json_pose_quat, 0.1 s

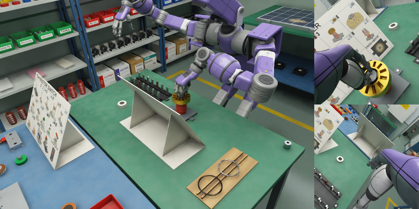R 445 -466 337, 0 0 -100, 97 25 0, 96, tips 15 -12 123, 21 106 124, 4 106 125, -13 107 122. L 457 13 126, 1 -4 -100, -94 34 -2, 3, tips 13 -40 123, 26 -65 126, 5 -51 121, -10 -42 56. Base. Camera 1175 740 794, -49 -65 -58, -76 64 -7
{"right": {"position": [0.445, -0.466, 0.337], "rotation": [0.000, -0.612, -0.791, 0.001], "gripper": 0.096, "thumb": [0.015, -0.012, 0.123], "index": [0.021, 0.106, 0.124], "middle": [0.004, 0.106, 0.125], "ring": [-0.013, 0.107, 0.122]}, "left": {"position": [0.457, 0.013, 0.126], "rotation": [0.009, 0.573, -0.819, 0.019], "gripper": 0.003, "thumb": [0.013, -0.040, 0.123], "index": [0.026, -0.065, 0.126], "middle": [0.005, -0.051, 0.121], "ring": [-0.010, -0.042, 0.056]}, "base": [0.000, 0.000, 0.000]}

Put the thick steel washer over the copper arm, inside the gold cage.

{"left": {"position": [0.457, 0.013, 0.127], "gripper": 0.016, "thumb": [0.015, -0.029, 0.124], "index": [0.024, -0.066, 0.125], "middle": [0.006, -0.066, 0.125], "ring": [-0.010, -0.041, 0.061]}}
